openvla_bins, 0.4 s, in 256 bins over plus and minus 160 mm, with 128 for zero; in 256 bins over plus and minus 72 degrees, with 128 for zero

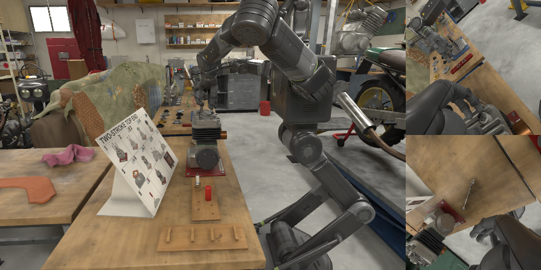R -9 -215 1343, 24 31 -92, 0 95 32, 66, tips 15 6 124, 24 87 125, 6 88 126, -10 40 66, -21 39 59. L 41 -123 1040, 3 95 32, 0 32 -95, 17, tips 11 -31 124, 28 -63 126, 4 -63 124, -10 -40 66, -21 -39 60. Base. Camera 499, -2 -94 -33

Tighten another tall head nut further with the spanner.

129 128 129 128 128 128 176 128 128 128 128 128 128 128 128 128 128 128 128 128 128 128 128 125 135 127 95 117 42 130 127 128 127 129 129 129 129 129 128 128 128 128 128 128 128 128 128
